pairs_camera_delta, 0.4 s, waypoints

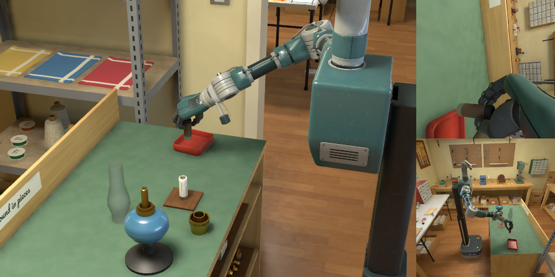R -69 -49 2007, -12 44 89, -97 13 -20, 20, tips 16 28 124, 24 63 125, 6 63 125, -10 43 58, -22 41 53. Base. Camera 1084, -1 -87 -49

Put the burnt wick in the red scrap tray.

position x=+14 y=-11 z=+92 rotation rx=+0.4 ry=+10.4 rz=+6.1 grip=-14 thumb thumb_x=+0 thumb_y=+7 thumb_z=-2 index index_x=-1 index_y=-4 index_z=-1 middle middle_x=+0 middle_y=-3 middle_z=-1 ring ring_x=+0 ring_y=+0 ring_z=+0 little little_x=+0 little_y=+0 little_z=+0 | base forward=+0 left=+0 turn_left=+0.0
